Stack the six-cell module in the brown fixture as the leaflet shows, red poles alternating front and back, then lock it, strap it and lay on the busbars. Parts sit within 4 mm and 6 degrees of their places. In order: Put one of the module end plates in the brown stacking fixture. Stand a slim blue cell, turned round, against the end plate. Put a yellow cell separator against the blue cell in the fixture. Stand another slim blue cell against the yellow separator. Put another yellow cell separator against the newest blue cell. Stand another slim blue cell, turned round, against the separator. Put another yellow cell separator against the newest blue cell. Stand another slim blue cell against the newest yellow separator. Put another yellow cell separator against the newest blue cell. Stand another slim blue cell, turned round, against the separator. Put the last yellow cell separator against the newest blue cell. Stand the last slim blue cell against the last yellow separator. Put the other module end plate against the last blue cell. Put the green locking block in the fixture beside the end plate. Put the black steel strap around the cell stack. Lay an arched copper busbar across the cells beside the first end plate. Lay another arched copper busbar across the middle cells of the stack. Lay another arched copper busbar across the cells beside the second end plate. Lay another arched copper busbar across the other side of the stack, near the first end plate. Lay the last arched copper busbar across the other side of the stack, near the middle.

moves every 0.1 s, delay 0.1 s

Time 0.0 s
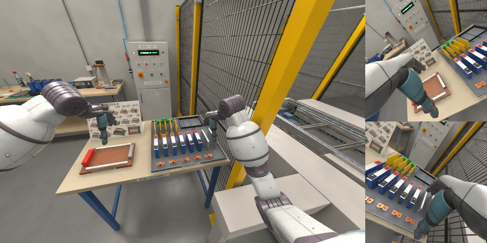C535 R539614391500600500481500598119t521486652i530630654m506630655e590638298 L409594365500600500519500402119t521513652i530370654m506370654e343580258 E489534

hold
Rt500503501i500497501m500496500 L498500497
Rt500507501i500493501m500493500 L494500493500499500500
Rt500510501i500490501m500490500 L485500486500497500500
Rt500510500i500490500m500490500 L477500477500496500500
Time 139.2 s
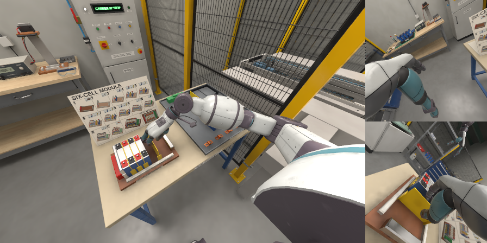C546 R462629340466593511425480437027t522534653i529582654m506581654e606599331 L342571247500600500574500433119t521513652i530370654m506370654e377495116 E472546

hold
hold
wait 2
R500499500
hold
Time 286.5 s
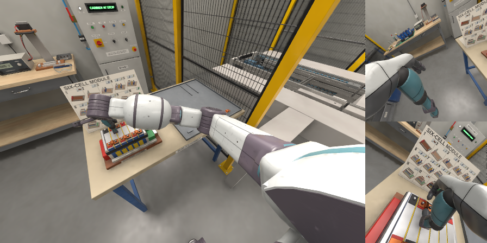C546 R406626360501600504450497587018t524531633i525586635m509554592e531598346 L342571247500600500574500433119t521514652i530370654m506370654e377495116 E472546

R506485502
R516481505
R528482510
R539487514e537493509
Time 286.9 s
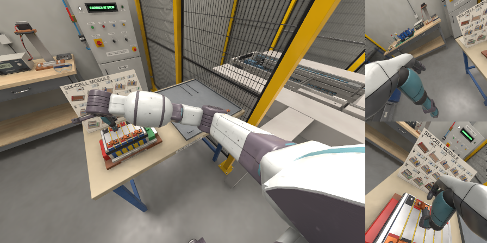C546 R408621361501600504450497586018t524531633i525586635m509554592e533596347 L342571247500600500574500433119t521514652i530370654m506370654e378495116 E472546

R547493517499499500500e547494507
R552498518e553496504
R553503518e555498501
R553505518e556498498
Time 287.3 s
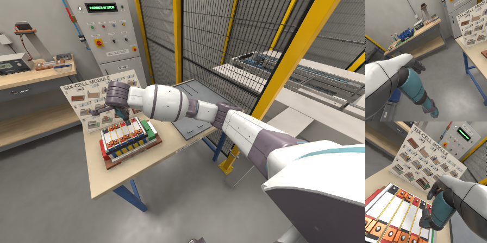C546 R425618367501600504449497586019t524531633i525586635m509554592e551594349 L342571247500600501574500433119t521514652i530370654m506370654e377495116 E472546

R553505518e556496496
R554505519e557494494
R555508519e558492491
R555507519500499500500e557490489
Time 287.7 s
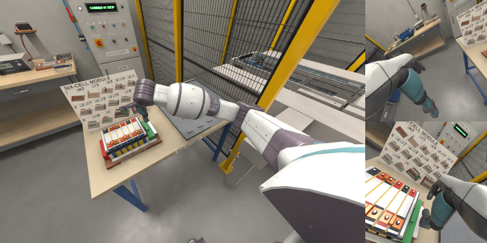C546 R447620374501600504449497586019t524531633i525586635m509554592e573593348 L342571247500600501574500433119t521514652i530370654m506370654e378495116 E472546

R554505519e556488487
R554508518e555487485
R553506519499500500500
R552506519
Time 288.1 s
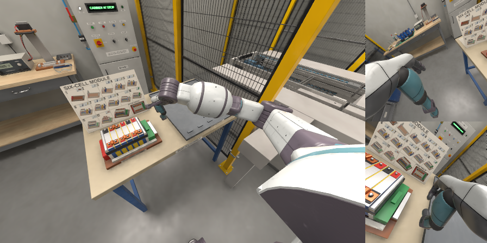C546 R469622382500600504448497586019t524531633i525586635m509554592e596588343 L342571247500600501574500433119t521514652i530370654m506370654e377495116 E472546

R551507518
R550507517
R549507517500499500500e543477481
R548507516
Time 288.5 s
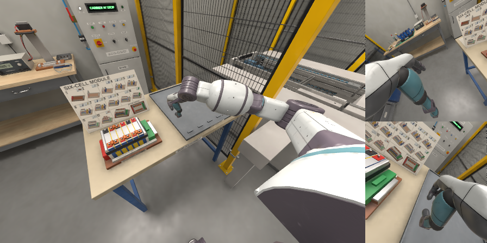C546 R490625389501600503448498586019t524531633i525586635m509554592e615582335 L342571247500600501574500433119t521514652i530370654m506370654e377495116 E472546

R548507516
R547508516
R547508517
R547509517500499501500
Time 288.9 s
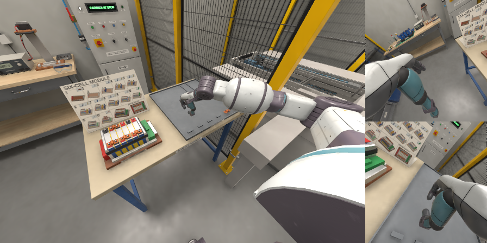C546 R509628395500600503448498585019t524531633i525586635m509554592e630572327 L342571247500600501574500433119t521514652i530370654m506370654e378495116 E472546

R548509517
R548510516
R548510516
R547510516
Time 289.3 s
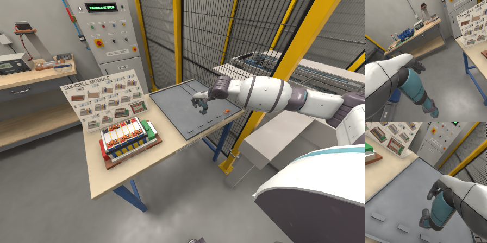C546 R528632402500600503447497585019t524531633i525586635m509554592e641563319 L342571247500600501574500433119t521514652i530370654m506370654e378495116 E472546

R547511517499500500500
R547511517
R549512517
R550513517
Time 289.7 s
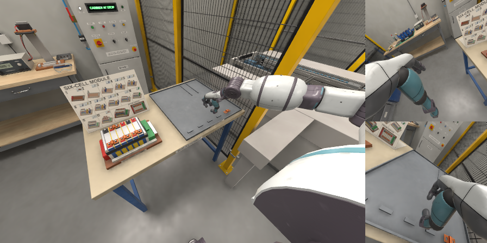C546 R547636409500600502447498585019t524531633i525586635m509554592e647555313 L342571247500600501574500433119t521514652i530370654m506370654e378495116 E472546

R551514517500499500500
R552514518
R550513518
R543512516
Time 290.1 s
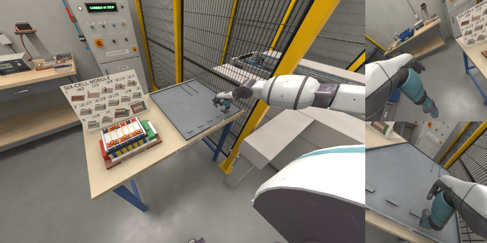C546 R568641415499600502446498584019t524531633i525586635m509554592e651549309 L342571247500600501574500433119t521514652i530370654m506370654e378495116 E472546

R533510512
R523508507500500500500
R513504504
hold
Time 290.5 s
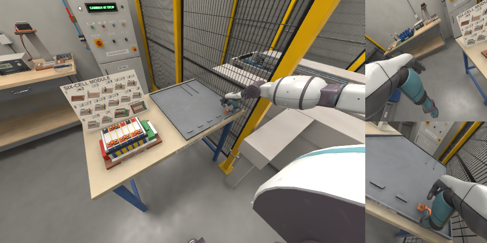C546 R582646420499600502446498584019t524531633i525586635m509554592e651548308 L342571247500600500574500433119t521514652i530370654m506370654e377495116 E472546

hold
hold
hold
hold
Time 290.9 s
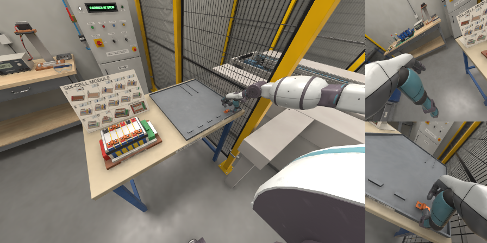C546 R583646421499600502446498584019t524531633i525586635m509554592e652548308 L342571247500600500574500433119t521514652i530370654m506370654e378495116 E472546

R500506500
R500511500
R499515500500501500500
R499513501
R500509500
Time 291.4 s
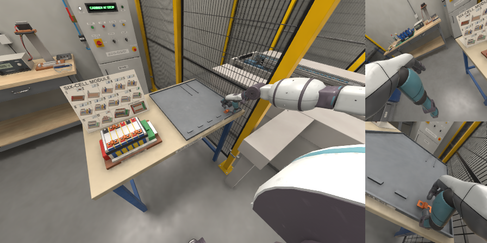C546 R583649421499600502446498584019t524531633i525586635m509554592e651550309 L342571247500600500574500433119t521514652i530370654m506370654e377495116 E472546

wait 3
Rt500499501
Rt500498501
hold
hold
Rt500502500i500497500
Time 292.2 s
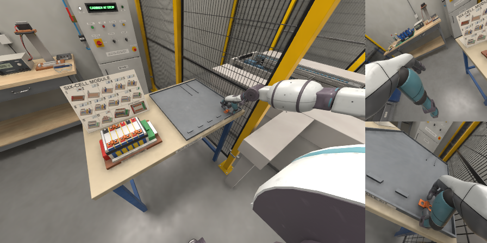C546 R583651421499600502447498585018t524532633i525586635m509554592e651551309 L342571247500600500574500433119t521514652i530370654m506370654e378495116 E472546

Rt500504500i501496500
Ri501496500
Rt500503500i501496500
Ri500496500
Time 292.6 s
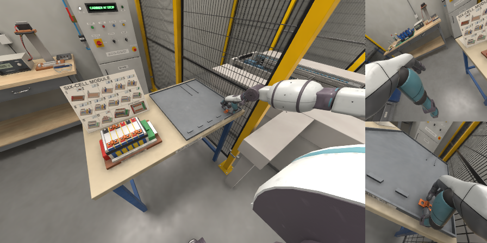C546 R583651421499600502447498585013t524535633i526581635m509554592e651551309 L342571247500600500574500433119t521514652i530370654m506370654e377495116 E472546

Rt500502500i500496500
Rt500502500i500496500
Rt500503500i501496500
Rt500499500i500500501
Rt500501499i500499499m500500499
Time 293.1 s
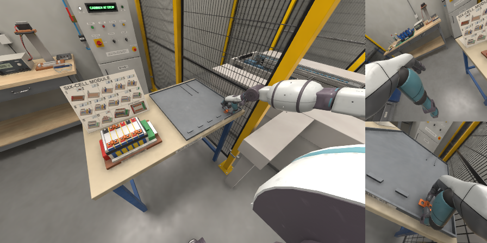C546 R583651421499600502447498585008t524537633i527577635m509554592e651551309 L342571247500600500574500433119t521514652i530370654m506370654e378495116 E472546

Rt500503498i500497498m500499496
Rt500504498i500496497
R499498500t500505499i501495499m500500496
R498494499i501495499m500500496
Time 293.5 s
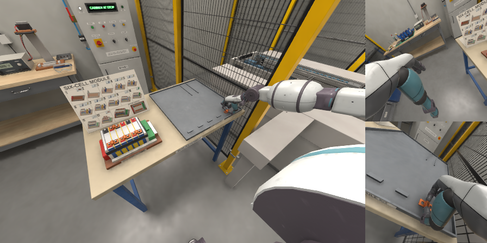C546 R583652421499600502447498585007t524538632i527576634m509554589e651551309 L342571247500600500574500433119t521514652i530370654m506370654e378495116 E472546

R490488497m500500496
R479483493t501505499i501494498m500500496
R465481489t501506498m500500496
R456482486
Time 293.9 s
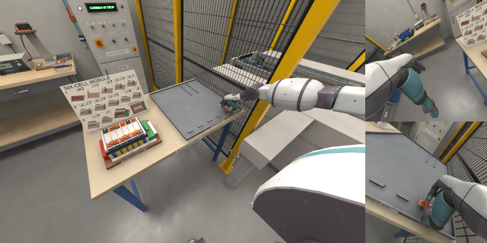C546 R579648420499600502447498585006t524538633i527576635m509554584e651549309 L342571247500600500574500433119t521514652i530370654m506370654e377495116 E472546

R450484484m500501497
R449485484e493507509
R450486484
R451486485m500501498
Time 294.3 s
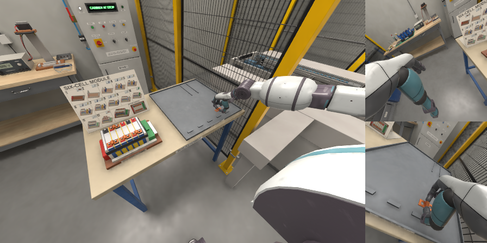C546 R561641414499600502447498585007t524538633i527575635m509555580e649552311 L342571247500600500574500433119t521514652i530370654m506370654e377495116 E472546

R453489484
R455488485
R456488485
R456489485
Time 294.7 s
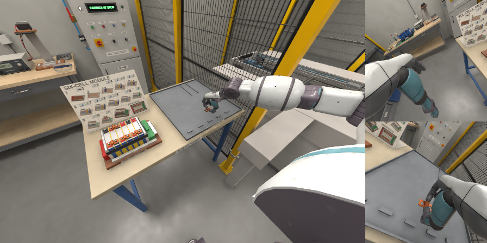C546 R541636408499600502447498585007t524538633i527575635m509556578e645557315 L342571247500600500574500433119t521514652i530370654m506370654e377495116 E472546

R456490486
R456490487
R455490486
R456492485e475519518
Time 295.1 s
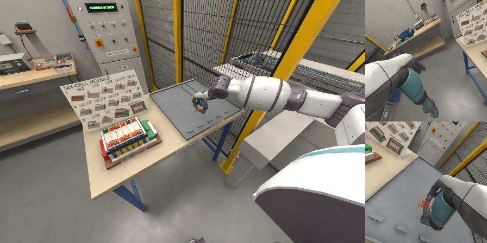C546 R524631402499600502447498584007t524538633i527575635m509556578e638565321 L342571247500600500574500433119t521514652i530370654m506370654e377495116 E472546

R456492485
R456492486
R455493485
R455493486
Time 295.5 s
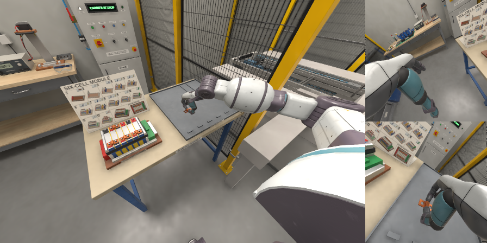C546 R506628396499600502447498584007t524538633i527575635m509556578e628574329 L342572247500600500574500433119t521514652i530370654m506370654e377495117 E472546

R455493486
R453493485e462517520
R450493484e458516520
R448493483e453517520
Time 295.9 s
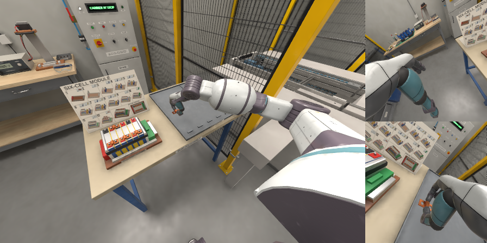C546 R490626391499600502446498584007t524538633i527575635m509556578e613582336 L342571247500600500574500433119t521514652i530370654m506370654e377495116 E472546

R446493483e450517518
R445494482e448516517
R444492483500500500500e445513516
R445493482e445511514
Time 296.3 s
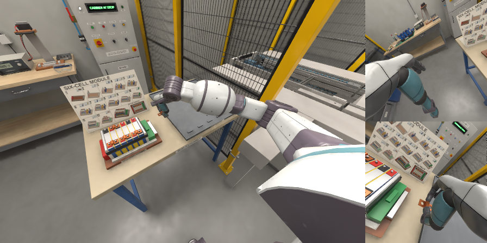C546 R466622384499600502446498584007t524538633i527575635m509556578e594588344 L342571247500600500574500433119t521514652i530370654m506370654e377495116 E472546

R445493482e444509511
R445492482e444507509
R445494481e444506507
R446498482e445506504
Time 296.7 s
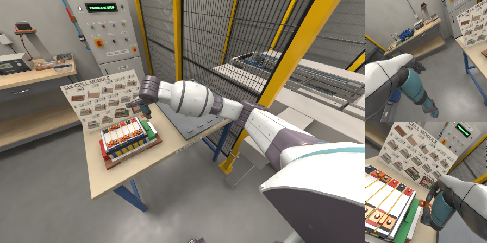C546 R444620377499600502446498584007t524538633i527575635m509556578e571592349 L342571247500600500574500433119t521514652i530370654m506370654e377495116 E472546

R450500484e450504502
R457504486
R468505490
R479506493t502505498
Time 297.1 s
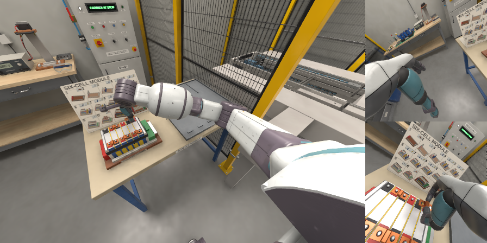C546 R424619370500600502446499584007t524538633i527575635m509556578e551594350 L342571247500600500574500433119t521514652i530370654m506370654e377495116 E472546

R490504497
R497502498
hold
hold
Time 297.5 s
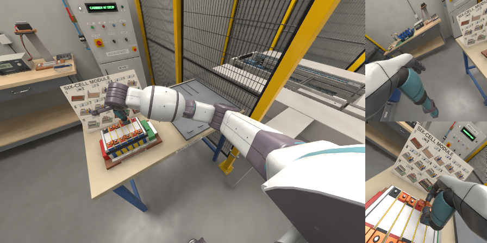C546 R418621368500600502446498584007t525538633i527575635m509556578e545595349 L342571247500600500574500433119t521514652i530370654m506370654e377495116 E472546

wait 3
R500500500
hold
hold
R500503500
R500505501501501499500
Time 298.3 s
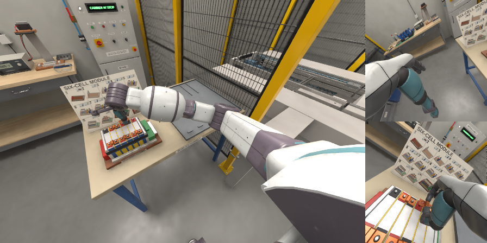C546 R418621368499600502446498584007t525538633i527575635m509556578e545595349 L342571247500600500574500433119t521514652i530370654m506370654e377495116 E472546

R500509501
R500510500501501499500
R501511500
R500508500501500500500
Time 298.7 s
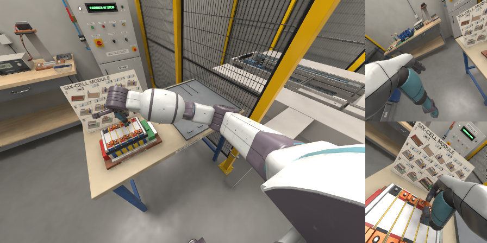C546 R418625368501600503447498585007t525538633i527575635m509556578e545596348 L342571247500600500574500433119t521514652i530370654m506370654e377495116 E472546

R500505500
hold
hold
Rt500504499i500496498
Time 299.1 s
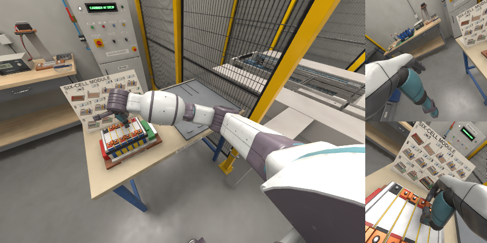C546 R418626368501600504447497585007t525538633i527575635m509556578e545598347 L342571247500600500574500433119t521514652i530370654m506370654e377495116 E472546

Rt500501500i500498500
Rt500499500i500501500
hold
Rt500499499
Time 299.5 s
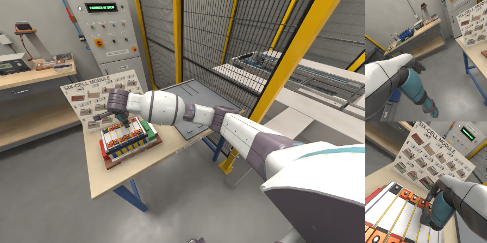C546 R418626368501600504447497585009t525536633i526576636m509556578e545598347 L342571247500600500574500433119t521514652i530370654m506370654e377495116 E472546

Ri500501500
Rt500497500i500503499
Rt500493501i499509500m500499504
Ri499508500m500500507
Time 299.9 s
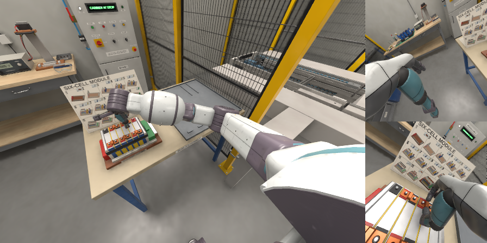C546 R418626368501600504447497585013t525534633i526579635m509556579e545598347 L342571247500600500574500433119t521514652i530370654m506370654e377495116 E472546

Rt499498500m500500507
Rm500500508
Rm500500507
Rm500499505
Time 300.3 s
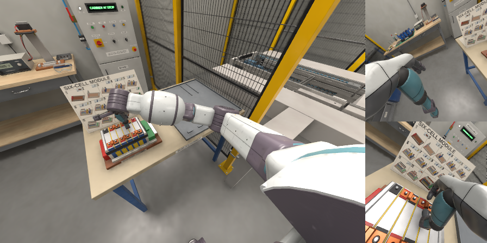C546 R418626368501600504447497585019t524530633i525586635m509555589e545598347 L342571247500600500574500433119t521514652i530370654m506370654e377495116 E472546

Rm500500503
R500499500
hold
R500498500
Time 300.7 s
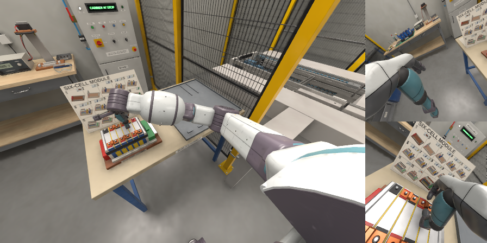C546 R418626368501600504447497585019t524531633i525586635m509555593e545598347 L342571247500600500574500433119t521514652i530370654m506370654e377495116 E472546

R500495500
R502489500
R508481500e506489506
R516476500
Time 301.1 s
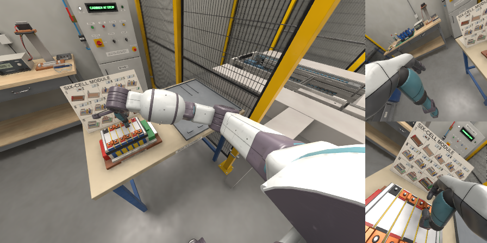C546 R419623368501600504447497585019t524531633i525586635m509555593e545597348 L342571247500600500574500433119t521514652i530370654m506370654e377495116 E472546

R525475501
R532478501
R535480501
R535482501
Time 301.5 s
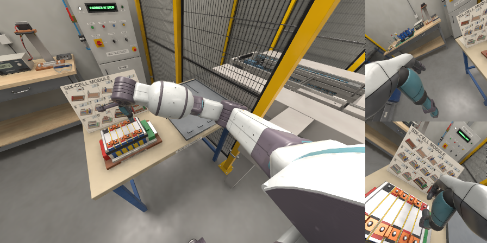C546 R429614369500600504447497585019t524531633i525586635m509555593e553593350 L342571247500600500574500433119t521514652i530370654m506370654e377495116 E472546

R535484501e532490502
R536485501e533488502
R536486501
R536488501
